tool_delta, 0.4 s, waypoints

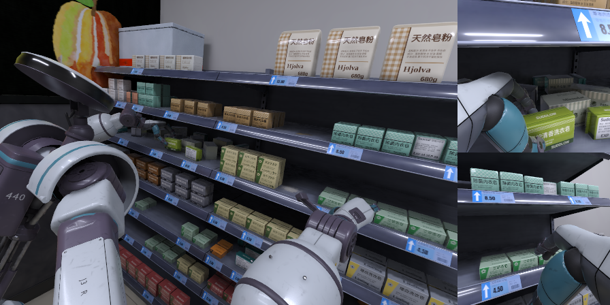R 370 337 613, 21 63 75, 86 -49 17, 119, tips 21 -14 152, 30 130 154, 6 130 154. L -318 319 1323, 63 77 -10, -53 33 -78, 34, tips 21 -30 153, 29 -87 154, 6 -82 154. Base. Camera 1501, 3 26 96, 100 -10 0

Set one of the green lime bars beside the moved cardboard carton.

R500500500500500500500t500500500i500500500m500500500 L499494524496492499485t503475493i501512497m501509497 B500500500
